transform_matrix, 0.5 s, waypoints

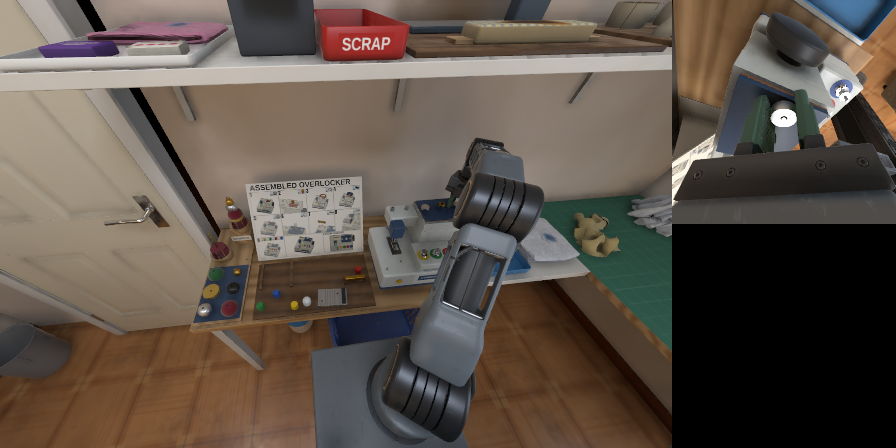R 514 -322 247, 0 0 -100, -81 -59 0, 24. Base. Camera 18 155 749, 68 -10 -73, -14 -99 0
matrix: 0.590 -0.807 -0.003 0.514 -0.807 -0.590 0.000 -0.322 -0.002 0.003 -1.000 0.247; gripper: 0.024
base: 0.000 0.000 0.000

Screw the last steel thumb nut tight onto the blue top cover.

matrix: -0.510 -0.860 -0.001 0.515 -0.860 0.510 -0.007 -0.322 0.006 -0.003 -1.000 0.246; gripper: 0.000
